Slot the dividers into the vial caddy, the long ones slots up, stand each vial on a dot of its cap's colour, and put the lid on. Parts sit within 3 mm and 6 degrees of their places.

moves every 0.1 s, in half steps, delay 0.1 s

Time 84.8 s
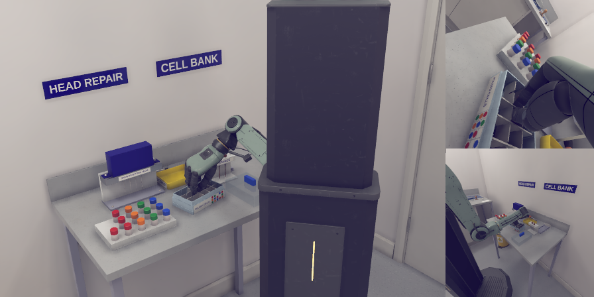C524 R468699604471595512422484440000t519548648i522563650m508554576r486552567e550657546

Rt500503499i500497499
Rt500499500i500501500
hold
Rt500499500i500501500
R499498498t500499500
R499496498t501497500i500503500
R500492500
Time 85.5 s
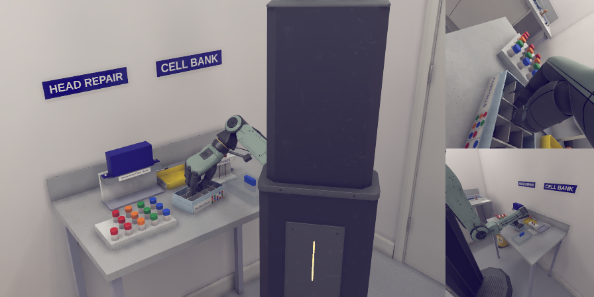C524 R468698604471595512422484440000t519545648i522565650m508554576r486552567e550657546

R500486500t500498500m500500501r500499501
R500478500i500503500m500498505r500498506
R500468503i499502500m500496507r501497508
R498462507500504500500i499502500m500499505r501497508
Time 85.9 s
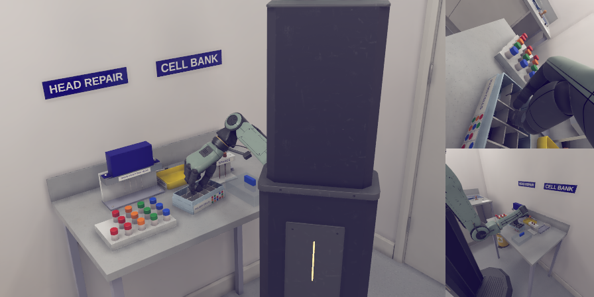C524 R468695604471595512422484440000t520543648i522568650m508554577r486551569e549657546

R494472524502514499500m500500503r500499506
R490488543502526499500m500500503r500500504
R484498567503540500500m500500503r500500503
R481500588503552500500m500500503r500500502
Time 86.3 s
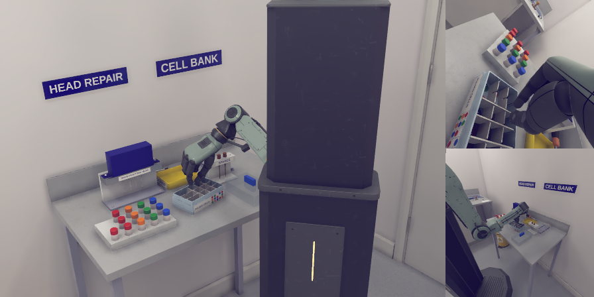C524 R467690609473595516416485448000t519543648i521570650m508552583r486548578e548657548

R480500599506558500500m500500503
R483500602506560500500
R487498604506562500500m499500503
R490498604507562499500
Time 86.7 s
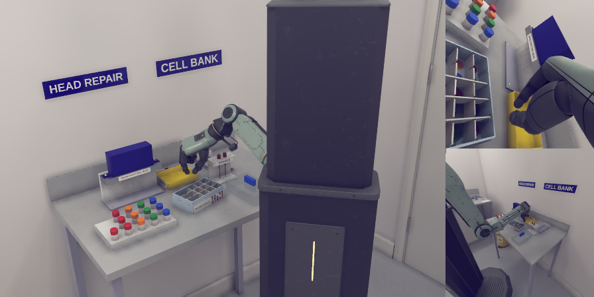C524 R463690630483595527402486487000t519543648i521570650m508552587r486548580e546656552

R495500605507562499500m500501502
R501500605507562499500m500501501
R508498604507562499500
R514498604508562501500
